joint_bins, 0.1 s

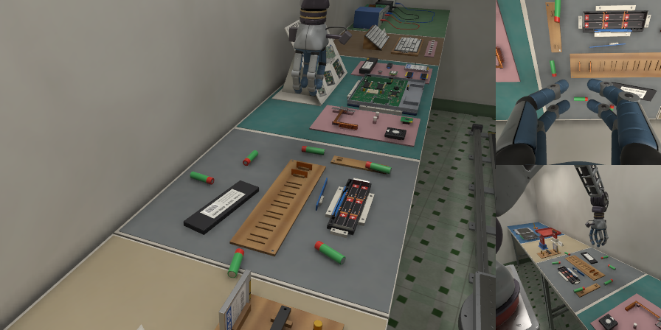R joints -22 45 90 0 45 -69, 743 235 235, 0 0 -100, -2 100 0, 27, tips 18 -22 147, 18 21 147, -18 21 147, -18 -22 146. Torso joints 576. Base. Camera 459 1222 583, 36 -80 -49, -91 -41 0

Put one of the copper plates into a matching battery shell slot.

127 127 132 128 126 129 57 128 128 128 128 128 128 128 128 128 128 128 128 122 128 128 128
